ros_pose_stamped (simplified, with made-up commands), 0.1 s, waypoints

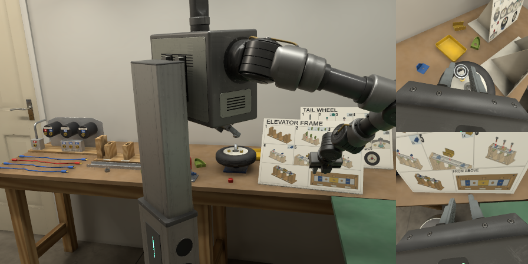R 485 -150 916, 45 54 -71, 77 -64 0, 30. L 462 333 972, 74 -13 -66, -18 -98 0, 34. Base. Camera -588 -946 1444, 52 81 -27, 83 -55 -5
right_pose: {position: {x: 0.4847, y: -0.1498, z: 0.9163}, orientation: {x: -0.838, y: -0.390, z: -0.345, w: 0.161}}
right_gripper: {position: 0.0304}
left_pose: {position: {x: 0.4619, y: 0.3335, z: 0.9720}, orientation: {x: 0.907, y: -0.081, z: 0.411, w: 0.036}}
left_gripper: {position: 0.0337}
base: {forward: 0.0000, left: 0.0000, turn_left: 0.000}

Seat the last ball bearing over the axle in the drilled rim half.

right_pose: {position: {x: 0.4847, y: -0.1501, z: 0.9162}, orientation: {x: -0.840, y: -0.386, z: -0.347, w: 0.160}}
left_pose: {position: {x: 0.3941, y: 0.3093, z: 0.9628}, orientation: {x: 0.898, y: -0.144, z: 0.411, w: 0.064}}
left_gripper: {position: 0.0004}
base: {forward: 0.0000, left: 0.0000, turn_left: 0.001}
